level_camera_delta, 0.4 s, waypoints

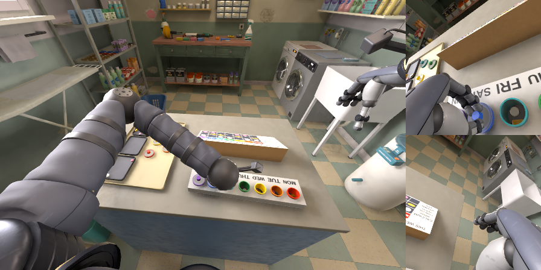R 385 217 327, 0 100 0, 34 0 94, 96, tips 15 -12 123, 21 106 124, 4 106 125, -13 107 122, -28 104 102. L 43 498 302, 0 100 0, 19 0 -98, 8, tips 14 -33 124, 24 -56 125, 6 -58 125, -10 -43 56, -22 -42 51. Base. Head 20 42. Camera 556, 0 67 74, 100 0 0

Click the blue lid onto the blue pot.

L500510500500500500492t501491497i499504498m500505498r500500500l500500500 B500500500
